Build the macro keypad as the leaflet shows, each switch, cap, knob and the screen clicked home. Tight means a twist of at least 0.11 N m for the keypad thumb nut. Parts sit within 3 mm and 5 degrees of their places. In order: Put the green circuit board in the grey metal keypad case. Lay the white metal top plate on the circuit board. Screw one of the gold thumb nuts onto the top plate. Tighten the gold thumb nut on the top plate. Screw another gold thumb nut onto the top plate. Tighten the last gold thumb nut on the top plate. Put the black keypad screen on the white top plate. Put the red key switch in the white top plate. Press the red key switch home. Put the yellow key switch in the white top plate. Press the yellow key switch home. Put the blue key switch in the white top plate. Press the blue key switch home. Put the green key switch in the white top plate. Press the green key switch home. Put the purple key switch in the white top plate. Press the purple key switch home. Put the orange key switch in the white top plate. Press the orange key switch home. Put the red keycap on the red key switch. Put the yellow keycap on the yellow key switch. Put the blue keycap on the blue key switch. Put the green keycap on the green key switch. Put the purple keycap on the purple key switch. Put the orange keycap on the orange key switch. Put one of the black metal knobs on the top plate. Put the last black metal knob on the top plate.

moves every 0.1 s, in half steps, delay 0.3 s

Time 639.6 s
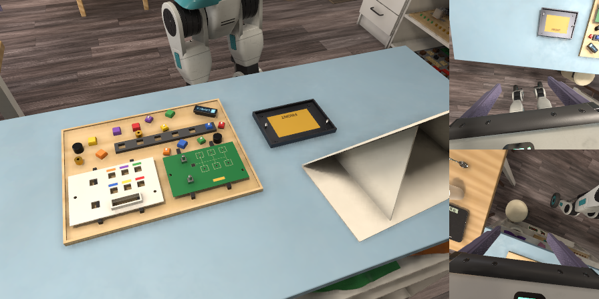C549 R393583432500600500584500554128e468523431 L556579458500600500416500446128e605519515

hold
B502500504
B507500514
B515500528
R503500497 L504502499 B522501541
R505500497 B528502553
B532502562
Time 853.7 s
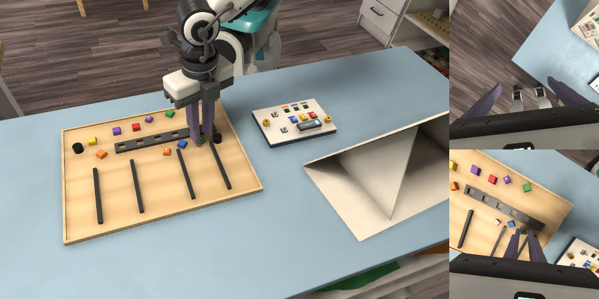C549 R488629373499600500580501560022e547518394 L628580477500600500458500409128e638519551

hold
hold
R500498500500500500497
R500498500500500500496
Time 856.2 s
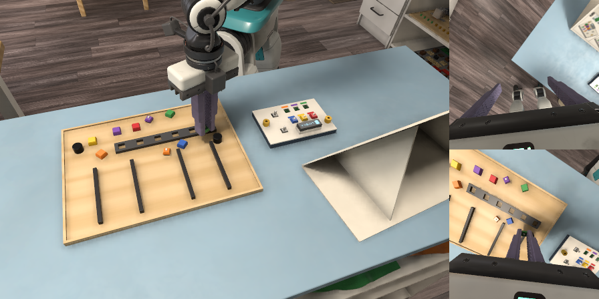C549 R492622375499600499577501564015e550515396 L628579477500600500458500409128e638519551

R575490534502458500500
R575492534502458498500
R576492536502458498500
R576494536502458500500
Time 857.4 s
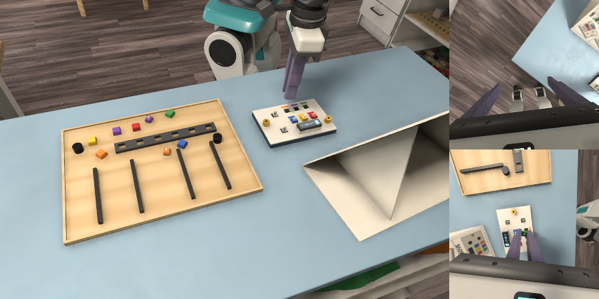C549 R540616397500600499493500600015e580501437 L628579477500600500458500409128e638519551

R525542513500490498500
R512546506
R504540501500498500500
R500524500
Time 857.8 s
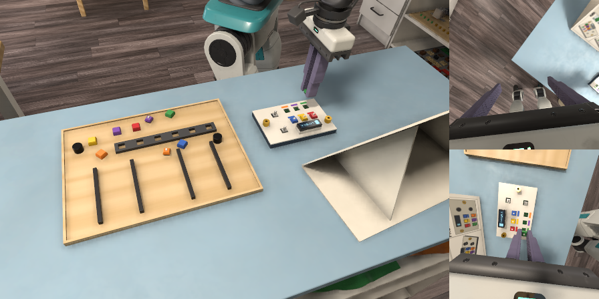C549 R552620402500600500470500595015e584502448 L628579477500600500458500409128e638519551

hold
hold
hold
R500504498
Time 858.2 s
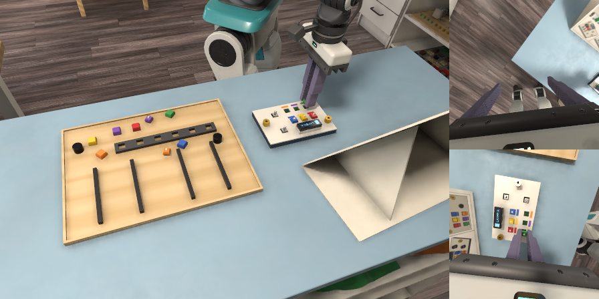C549 R553627403500600500469500595015e586508446 L628579477500600500458500409128e638519551

R499508496
R500510498
R500510500
R500510500
R500510500
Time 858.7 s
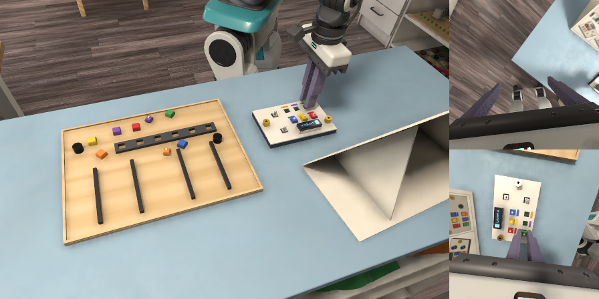C549 R553628402500600500469500595015e586508445 L628579477500600500458500409128e638519551

hold
hold
hold
hold
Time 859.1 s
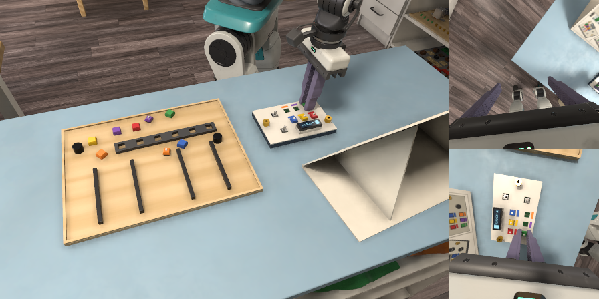C549 R553630402500600500469500595015e586510444 L628579477500600500458500409128e638519551

R498502500500500500510
R498502500500500500505
hold
hold
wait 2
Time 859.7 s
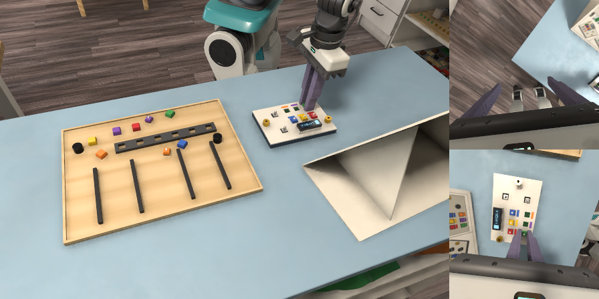C549 R553630402500600500469500595015e586510444 L628579477500600500458500409128e638519551

R500500500
R500498500
hold
R500498500
R502498500500500500497
hold
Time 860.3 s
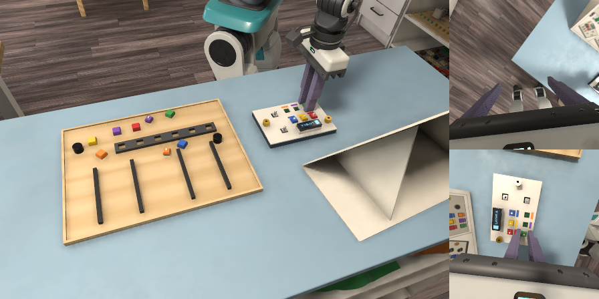C549 R552630402500600500469500595020e586510444 L628579477500600500458500409128e638519551

R500500500
hold
R500500500500500500497
R500500500
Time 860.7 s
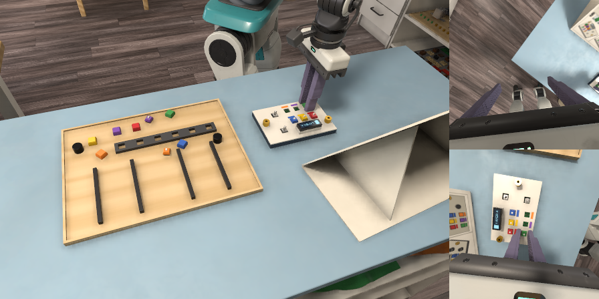C549 R553630402500600500469500595020e586510444 L628579477500600500458500409128e638519551

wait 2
R500500500500500500492
R500500500500500500492
R500500500500500500493
R500502500
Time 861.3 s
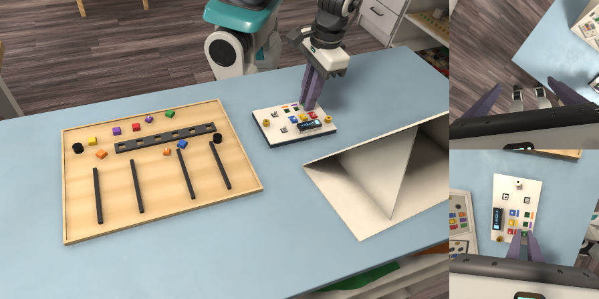C549 R553630402500600500469500595016e586510444 L628579477500600500458500409128e638519551

R500508500
R500514500
R500520500
R500522500
R500522500
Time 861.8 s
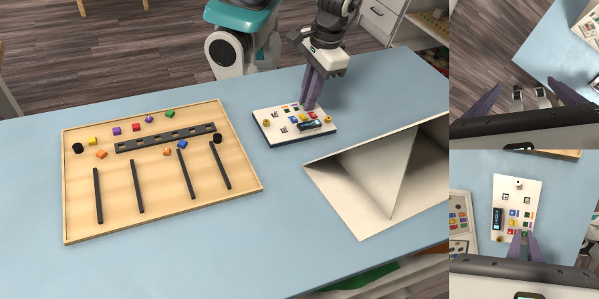C549 R553630402500600499469501595015e586510444 L628579477500600500458500409128e638519551

R500520500
R500508500
R500496500e496488499
R500492500e496488499
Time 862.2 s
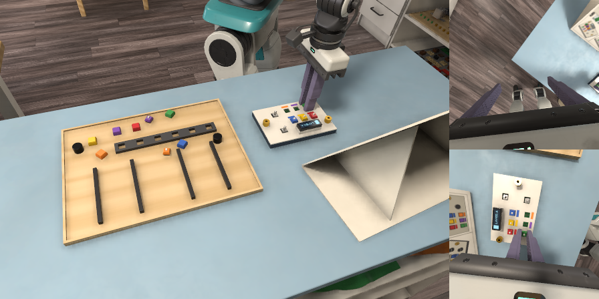C549 R553630402500600499469501595015e587511444 L628579477500600500458500409128e638519551

hold
hold
R500496500
hold
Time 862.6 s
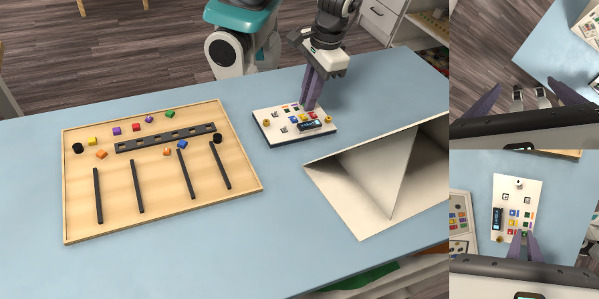C549 R553630402500600500469500595015e586509444 L628579476500600500458500409128e638520551

hold
hold
R500496500500500500510
R500496500500500500507
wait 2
R498488502
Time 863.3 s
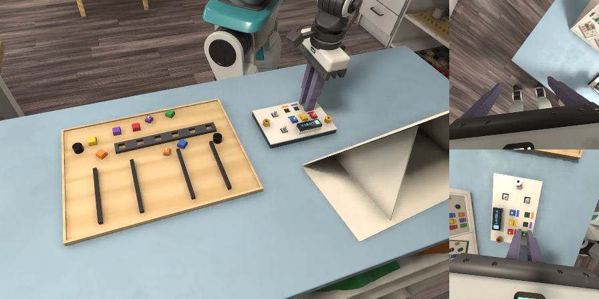C549 R553630402500600500469500595015e586509444 L628579477500600500458500409128e638519551

R496464501
R479448499500496500504
R452446495500488500500
R424462489500480500500
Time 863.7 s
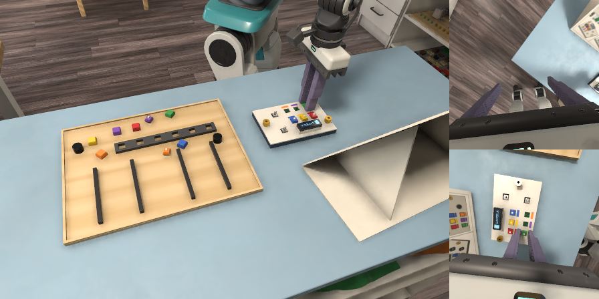C549 R553628402500600500469500595022e586508444 L628579477500600500458500409128e638519551

R404482485500472500500
R392494485500470500500e465502409
R390498486500470500500e455508401
R390500486500470502500e450516405
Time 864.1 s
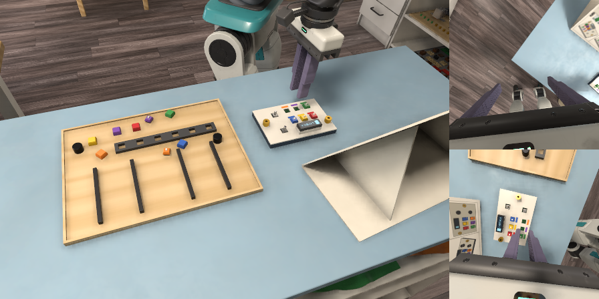C549 R543618401500600499461501592026e583501442 L628579477500600500458500409128e638519551

R390500486500470502500
R392502483500470502500
R392504483498470500500
R390506486498470500500
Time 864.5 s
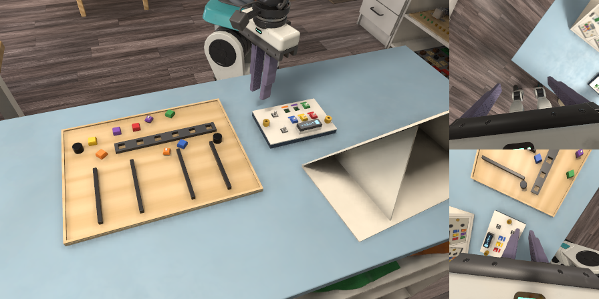C549 R519617398501600500441500581026e573503421 L628579477500600500458500409128e638519551

R390506484498470502500
R392506483500470502500
R392508485500470500500
R392510485498470500500
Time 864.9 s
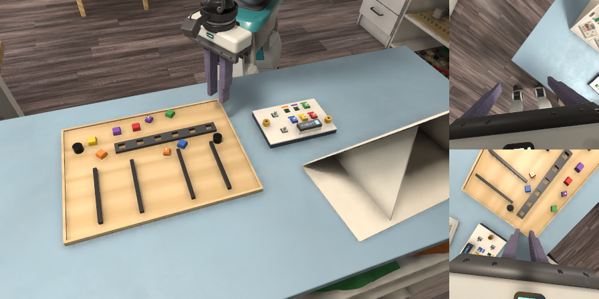C549 R495618394501600500424501565026e557510402 L628579477500600500458500409128e638519551

R394510485498472502500
R413514487498476502500
R443522492498484502500
R470522496
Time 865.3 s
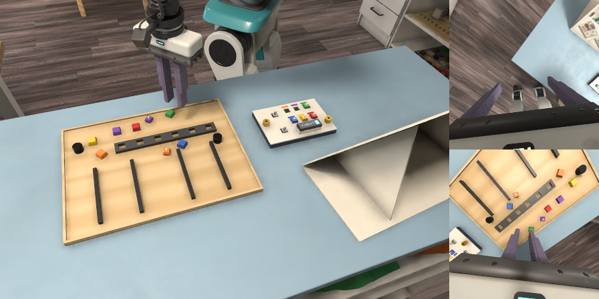C549 R471619391501600500411501546026e537517390 L628579477500600500458500409128e638519551

R491510498500498500500
R500502498500500500500
hold
R502500500
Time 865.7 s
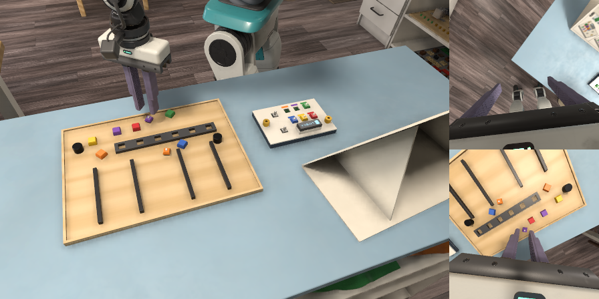C549 R457624389500600500406500535026e523521386 L628579477500600500458500409128e638519551

hold
hold
R502500500
hold
